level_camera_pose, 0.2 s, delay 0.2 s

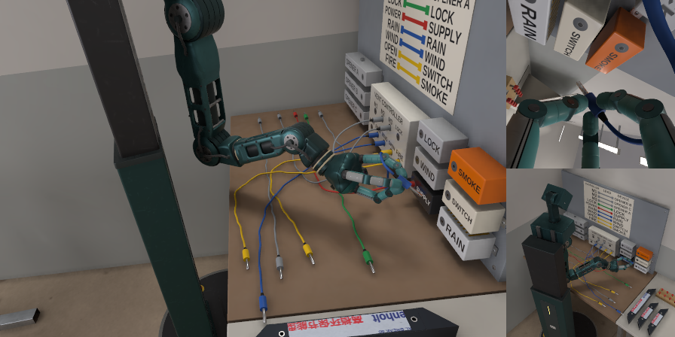R 244 435 601, 75 -12 -65, -12 -99 4, 13, tips 0 -12 150, 14 8 151, -13 8 152. Base. Camera 605, -6 52 85, 99 11 0
R561609400575488435488401504013t500500500i500500500m500500500 B500500500

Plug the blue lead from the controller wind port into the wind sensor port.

R557610401570491429469407482000i496497498m504498498
